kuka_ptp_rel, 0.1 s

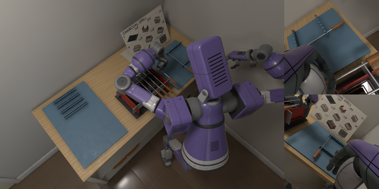R joints 113 105 -58 138 111 -71 2, 321 -287 252, 0 0 -100, 82 57 0, 28, tips 15 25 124, 23 69 125, 6 68 125, -10 40 66. L joints 113 47 -76 109 95 -85 3, 447 127 160, -24 26 -93, -46 82 35, 0, tips 18 -37 106, 19 -51 108, 6 -45 63, -10 -43 56. Torso joints 425. Base. Camera -234 443 1222, 44 -12 -89, -24 -97 1

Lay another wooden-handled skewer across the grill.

R: GRIP(28.0)
L: PTP_REL {A1 -0.75, A2 4.23, A3 0.97, A4 2.40, A5 1.45, A6 -0.37, A7 -1.57}
